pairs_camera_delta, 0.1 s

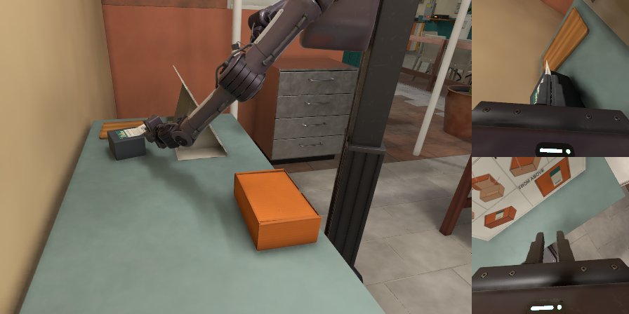R 19 -289 1315, -37 79 49, 24 -43 87, 20. L -326 -103 1168, -58 -17 80, 38 81 44, 0. Base. Camera 1314, 4 -89 -45

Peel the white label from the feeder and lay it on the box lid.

R: position x=-2 y=+0 z=+2 rotation rx=+0.0 ry=+0.1 rz=-0.1 | L: position x=+0 y=+1 z=+0 rotation rx=-0.8 ry=+0.7 rz=-1.5 grip=+1 | base forward=+0 left=+0 turn_left=+0.0
